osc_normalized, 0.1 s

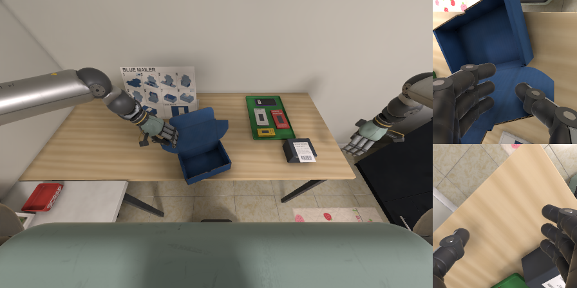R 508 -646 127, -1 -1 -100, -80 60 0, 84, tips 0 -52 145, 23 50 147, 0 50 146, -23 51 146. L 479 197 189, -1 -42 -91, 3 91 -42, 23, tips 0 21 145, 23 -19 146, 0 -19 147, -23 -19 147. Base. Head 0 56. Camera 127 -1 698, 56 0 -83, 0 -100 0

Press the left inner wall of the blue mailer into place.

[0.000, 0.000, 0.000, 0.000, 0.000, 0.000, -0.35, 0.000, 0.000, 0.000, 0.000, 0.000, 0.000, 0.000, 0.000, 0.000, 0.000, 0.000, 0.000, -0.075, -0.028, -0.015, 0.087, -0.018, 0.063, 0.46, 0.000, 0.000, 0.000, 0.000, 0.000, 0.000, 0.000, 0.000, 0.000, 0.000, 0.000, 0.000, 0.000, 0.000, 0.000, 0.000, 0.000]
